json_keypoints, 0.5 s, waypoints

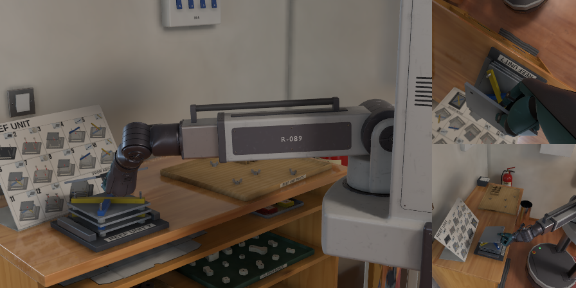R 710 123 165, 85 -51 -11, -11 4 -99, 0, tips 16 38 122, 24 53 121, 6 53 122, -8 29 71, -16 29 62. Base. Camera -170 1301 627, 43 -87 -25, -90 -44 -1
{"arm": {"points": [607.4, 183.5, 178.3, 711.0, 122.1, 175.1, 708.9, 122.9, 155.2], "thumb": [16.0, 38.4, 121.8], "index": [23.9, 52.7, 120.5], "middle": [5.8, 52.7, 121.5], "ring": [-8.3, 28.8, 70.7], "little": [-16.2, 29.0, 61.9]}, "base": [0.0, 0.0, 0.000]}

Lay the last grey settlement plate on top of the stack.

{"arm": {"points": [605.5, 184.1, 142.3, 708.6, 123.1, 154.7, 708.4, 122.0, 134.8], "thumb": [23.3, 81.5, 91.1], "index": [18.0, 30.9, 108.9], "middle": [4.4, 32.7, 108.4], "ring": [-8.5, 28.8, 68.5], "little": [-15.3, 29.2, 63.6]}, "base": [-0.1, 0.0, 0.000]}
